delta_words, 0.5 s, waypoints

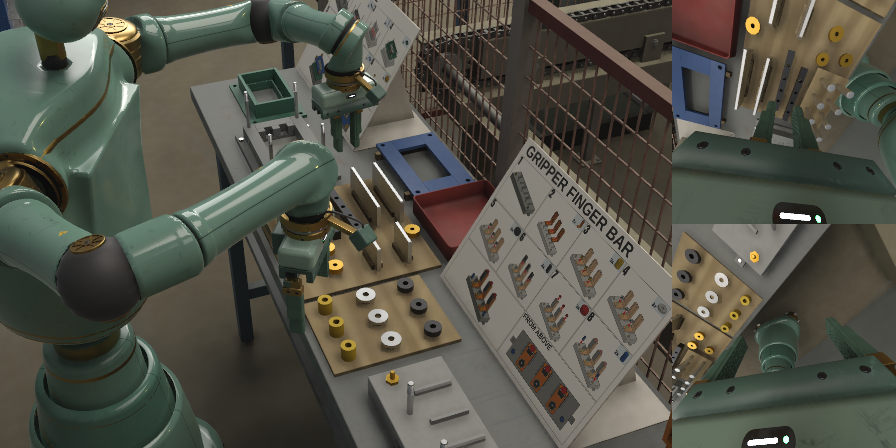R -56 821 907, -1 100 0, -26 -1 -97, 110. L -1 856 1361, 1 100 0, -90 0 -44, 23. Base. Camera 1041, -1 61 79, 100 2 0

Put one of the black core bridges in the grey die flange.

R right 0 L left 2 down 140 away 4 cw 4 B500500500
